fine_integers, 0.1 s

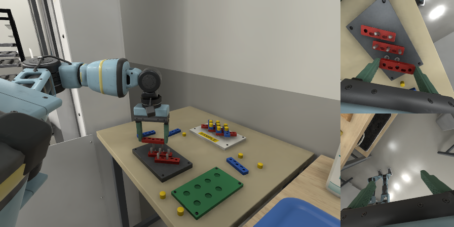R 415 -379 296, 0 0 -100, 0 -100 0, 110. L 256 588 65, -1 0 -100, -98 17 1, 81. Base. Camera 317 -4 388, 0 93 -36, 100 -1 -2
41535,-37897,29585,31414,-2,5,11000,25630,58840,6543,20154,-24039,-46,8145,0,0,0

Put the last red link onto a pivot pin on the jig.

41531,-37901,29581,31414,-2,4,11000,25630,58840,6043,20164,-24031,-54,7151,-1,3,0
